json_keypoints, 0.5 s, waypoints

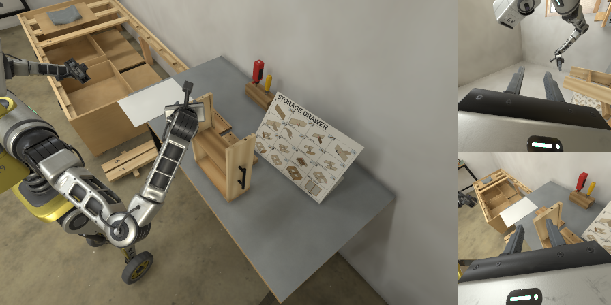R 431 -369 432, 62 64 -46, 72 -70 0, 45. L 371 235 336, -23 -79 56, 6 -59 -80, 40. Base. Camera 29 -857 1001, 47 37 -80, 61 -79 0
{"right": {"points": [356.6, -445.2, 487.1, 407.8, -346.1, 432.2, 454.2, -391.4, 432.1]}, "left": {"points": [398.7, 330.3, 268.2, 372.4, 217.7, 311.8, 368.7, 253.0, 359.9]}, "base": [0.0, 0.0, 0.000]}

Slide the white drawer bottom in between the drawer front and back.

{"right": {"points": [356.6, -445.2, 487.0, 407.9, -346.2, 432.1, 454.3, -391.5, 432.0]}, "left": {"points": [384.9, 329.4, 189.5, 394.5, 239.2, 273.5, 415.1, 287.6, 301.9]}, "base": [0.1, 0.1, 0.000]}
